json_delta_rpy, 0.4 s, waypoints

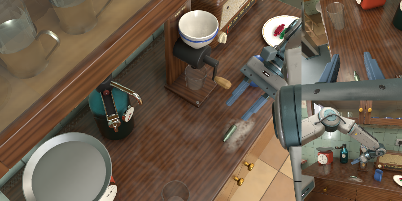R 423 372 1028, -77 20 -60, 25 97 1, 44. Camera -23 233 1742, 39 39 -84, 63 -78 -7

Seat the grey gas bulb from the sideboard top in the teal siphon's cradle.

{"arm": {"position": {"x": 27.1, "y": 2.3, "z": -68.7}, "rotation": {"roll": 0.3, "pitch": 2.6, "yaw": -0.7}}}
